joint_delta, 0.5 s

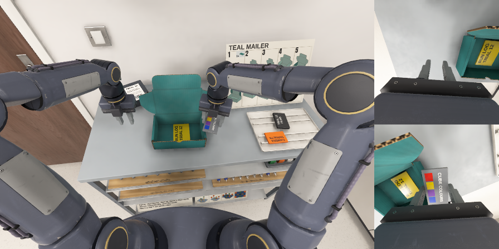R joints -12 33 11 93 -27 66 52, 474 -102 963, 0 0 -100, -29 -96 0, 57. L joints 2 22 7 96 -25 66 18, 465 238 979, 0 0 -100, 5 -100 0, 30. Torso joints 486. Base. Head 0 52. Camera 48 0 1493, 61 0 -79, 0 -100 0

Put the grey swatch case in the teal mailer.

R403619541387479540441494 B500500500 E499500
